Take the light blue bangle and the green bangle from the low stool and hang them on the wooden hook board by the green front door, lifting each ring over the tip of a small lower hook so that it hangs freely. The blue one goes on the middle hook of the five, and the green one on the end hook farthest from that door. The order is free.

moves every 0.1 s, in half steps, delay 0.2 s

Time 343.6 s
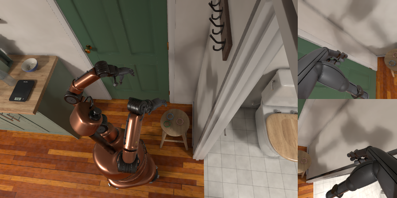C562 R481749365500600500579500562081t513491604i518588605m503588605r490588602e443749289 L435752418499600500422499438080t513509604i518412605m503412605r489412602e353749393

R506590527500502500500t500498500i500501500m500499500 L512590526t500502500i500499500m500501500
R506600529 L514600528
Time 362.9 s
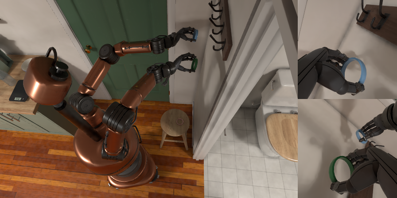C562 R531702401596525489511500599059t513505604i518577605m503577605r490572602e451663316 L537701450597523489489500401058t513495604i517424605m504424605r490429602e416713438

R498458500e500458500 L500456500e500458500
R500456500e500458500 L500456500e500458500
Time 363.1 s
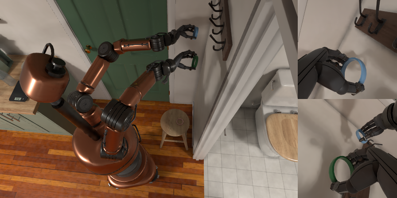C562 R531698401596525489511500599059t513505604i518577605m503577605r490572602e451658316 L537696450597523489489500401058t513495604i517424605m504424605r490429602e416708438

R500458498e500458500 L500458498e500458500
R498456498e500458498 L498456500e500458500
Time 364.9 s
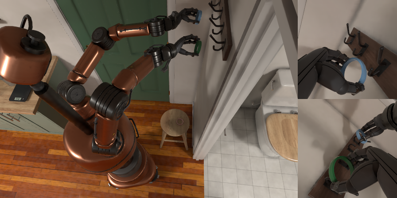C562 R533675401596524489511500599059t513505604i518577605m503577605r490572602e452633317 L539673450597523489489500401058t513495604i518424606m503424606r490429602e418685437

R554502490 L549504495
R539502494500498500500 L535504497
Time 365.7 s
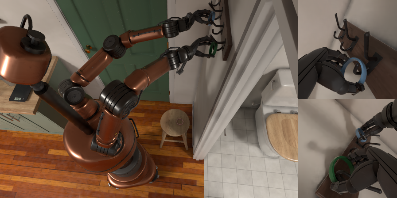C562 R550677399597524491509500600059t513505604i518577605m503577605r490572602e458637321 L555676449597523490490500401058t513495604i518424606m503424606r490429602e434688424

R502524502500500488500 L498522502500500488500
R498520502499500490500 L496518501499500490500
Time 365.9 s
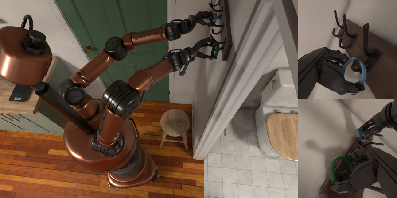C562 R551680398597520491509500600059t513505604i518577605m503577605r490572602e460637322 L556679449598519490490500401058t513495604i518424606m503424606r490429602e434690424

R498510500 L498510500
hold
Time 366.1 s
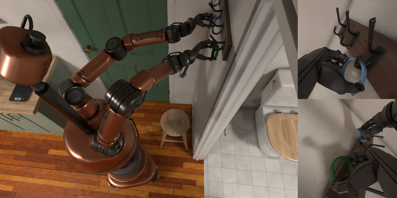C562 R551682399598516491509500600059t513505604i518577605m503577605r490572602e461638323 L556681449598515490490500401058t513496604i518424606m503424605r490429602e433692426

Lt500480498i499509500r500502500
hold
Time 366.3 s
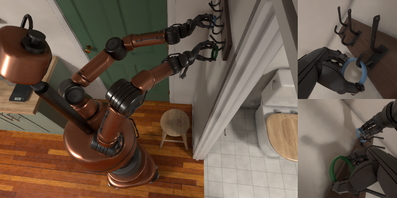C562 R551683398598516491509500600059t513505604i518577605m503577605r490572602e462638323 L556681449598515490490500401058t513496605i518425606m503424605r490429602e433693426

hold
hold
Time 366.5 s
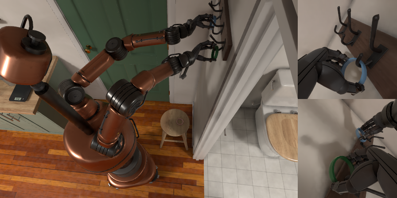C562 R551683398598516491509500600059t513505604i518577605m503577605r490572602e462638323 L556681449598515490490500401058t513495604i518424606m503424605r490429602e433693426

hold
R498498500
hold
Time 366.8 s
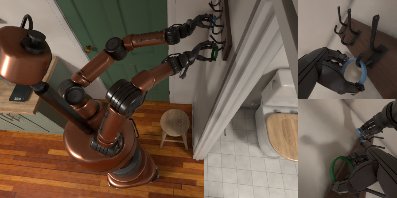C562 R551683398598516491509500600059t513505604i518577605m503577605r490572602e462638323 L556681449598515490490500401058t513495604i518424606m503424605r490429602e433693426

R498498500
hold
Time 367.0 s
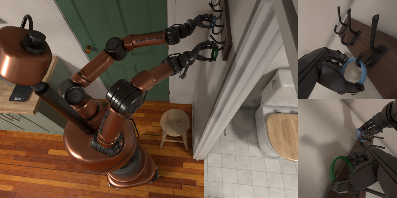C562 R551683398598516491509500600059t513505604i518577605m503577605r490572602e461638323 L556681449598515490490500401058t513495604i518424606m503424605r490429602e433693426

hold
Rt500510500i500495500m500497500r500499500 L498500500t500490500i499505500m500503500r500501500
R498500500t499500500i500499500m500499500r500499500 L498502500t500501500i500501500m500501500r500501500
Rt500498500i500502500m500502500r500502500 Lt500502500i500498500m500498500r500498500
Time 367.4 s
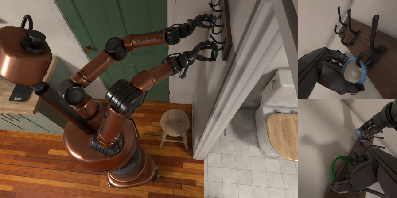C562 R551683398598516491509500600059t513505604i518577605m503577605r490572602e461638323 L556681449598515490490500401058t513495604i518424606m503424605r490429602e433693426

R500500500t500496500i500504500m500504500r500505500 Lt499504500i500496500m500496500r500495500
Rt500489500i500511499m500511500r500514500 Lt499511500i500492500m500489500r500485500
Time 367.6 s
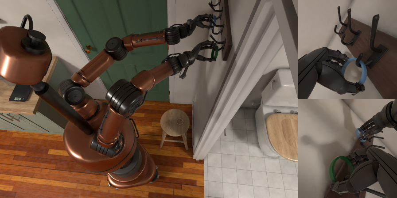C562 R551683398598516491509500600061t513503604i518577605m503578605r489572602e461638323 L556682449598515490490500401061t514497604i518424606m503424605r490429602e433693426

Rt500485498i500511499m500511500r500514500 Lt499515498i500491499m500488500r500485500
Rt500489499i500507499r500510500 Lt500511499i500492499r500489500
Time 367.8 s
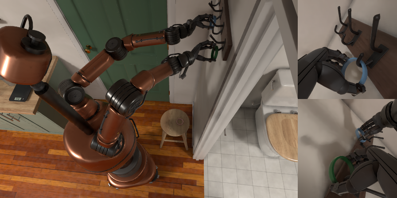C562 R551683398598516491510500600066t513501604i518580605m503580605r489575602e462638323 L556682449598515490490500401065t513499604i518421606m503421605r490426602e433693426

R496498499m500503500r500506499 L498498500t500504499r500494500
R488498500 L490496501i500497499r500496500
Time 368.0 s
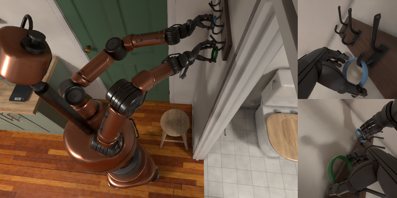C562 R551683398598516491509500600081t513492604i518589604m503588605r489586603e462638323 L556682449598515490490500401080t513509604i518415605m503413606r490415602e433693426

R478496501t500501500r500502500 L478494501
R463494503 L463490505
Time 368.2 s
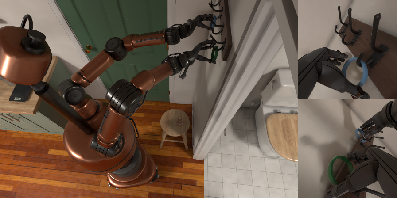C562 R551683398598516491509500600081t513489603i518588604m503590605r489588602e461638322 L556682449598515490490500401080t513511603i518412605m503410605r490412602e432693427

R449490507 L449488505
R430488508 L430484508
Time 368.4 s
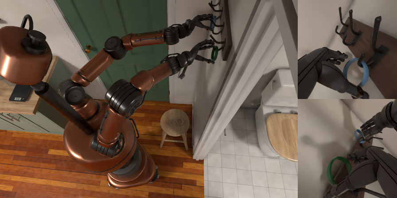C562 R548682399598516491510500600081t513489603i518588605m503590605r489590602e460637321 L553681449598515490490500401080t513510603i518412605m503410605r490410602e429692431

R418486508t499500500 L418480508
R418486506 L420480509
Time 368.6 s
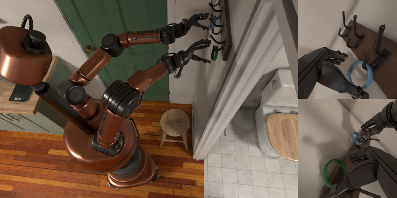C562 R542681399598516491509500600081t513490603i518588605m503590605r489590602e457636320 L547680450598515490490500400080t513510603i518412605m503410605r490410602e422690436

R428488506t500499500 L428484506
R449492505t501500500 L449488503e454496526
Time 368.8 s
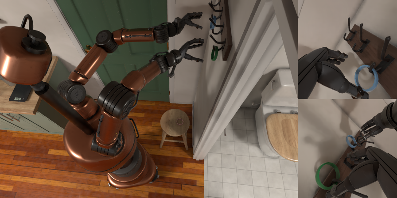C562 R533680400598516491509500600081t512490603i518588605m503590605r489590602e454634318 L538678451598515490490500400080t513510603i518412605m503410605r490410602e414688441

R469496504 L471494502
R488500500 L490498501
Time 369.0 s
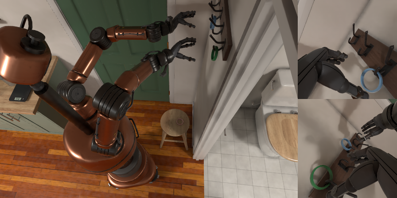C562 R525678401598516491509500600081t512489603i518588605m503590605r489590602e452633316 L530676452598515490490500400080t513510603i518412605m503410605r490410602e408687444

R498500500
hold
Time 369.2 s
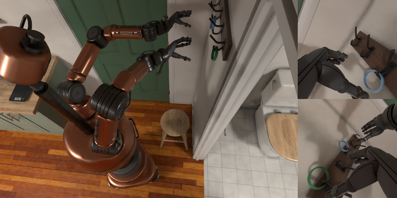C562 R522678401598516491509500600081t513490603i518588605m503590605r489590602e451633316 L528676452598515490490500400080t513510603i518412605m503410605r490410602e407687445

hold
hold
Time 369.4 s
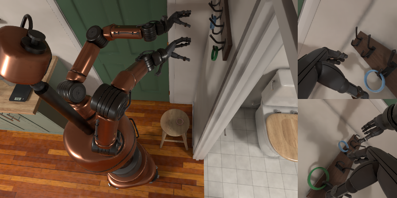C562 R523678401598516491509500600081t513490603i518588605m503590605r489590602e451633316 L528676452598515490490500400080t513510603i518412605m503410605r490410602e407687445

hold
hold
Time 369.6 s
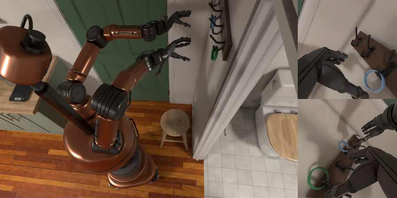C562 R523678401598516491509500600081t513490603i518588605m503590605r489590602e451633316 L528676452598515490490500401080t513510603i518412605m503410605r490410602e407687445

hold
hold
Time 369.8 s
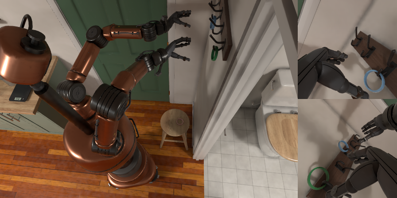C562 R523678401598516491509500600081t513490603i518588605m503590605r489590602e451633316 L528676452598515490490500401080t513510603i518412605m503410605r490410602e407687445

hold
hold
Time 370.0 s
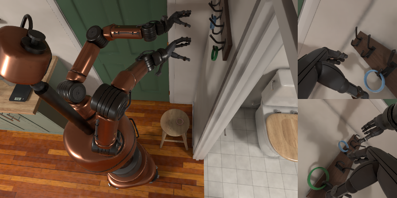C562 R523678401598516491509500600081t513490603i518588605m503590605r489590602e451633316 L528676452598515490490500401080t513510603i518412605m503410605r490410602e407687445

hold
hold
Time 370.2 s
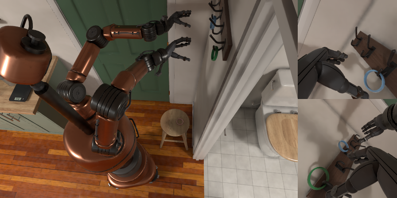C562 R523678401598516491509500600081t513490603i518588605m503590605r489590602e451633316 L528676452598515490490500401080t513510603i518412605m503410605r490410602e407687445

hold
